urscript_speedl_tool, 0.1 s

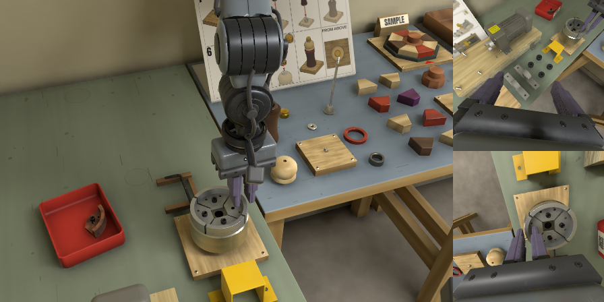R 26 595 559, 0 100 0, -94 0 -33, 16. L 162 491 218, -62 72 31, 54 11 83, 94. Base. Camera 705, 0 66 75, 100 0 0

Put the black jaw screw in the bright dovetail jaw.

speedl(in_tool([-0.047, 0.123, -0.079, -0.25, 0.06, 0.72]), a=5) # right
rq_move(203) # right
speedl(in_tool([0.000, 0.000, 0.000, 0.00, 0.00, 0.00]), a=5) # left
rq_move(0) # left
set_base([0.000, 0.000, 0.00])
